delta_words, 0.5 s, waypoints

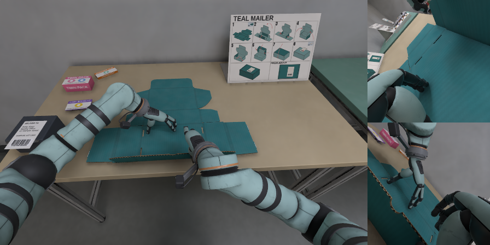R 17 447 294, -9 94 33, -25 -35 91, 30, tips 13 10 91, 13 69 92, 5 36 62. L -86 513 411, 3 100 1, -99 3 -14, 81, tips 13 10 103, 18 -89 104, 3 -90 105. Base. Head 0 42. Camera 526, 0 75 66, 100 0 0

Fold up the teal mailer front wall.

R left 2 down 12 away 61 tipaway 0 close 1t499500499i500500500m500500500 L down 10 tipnear 1 tipleft 1t501500500i500500500m501498501 B500500500
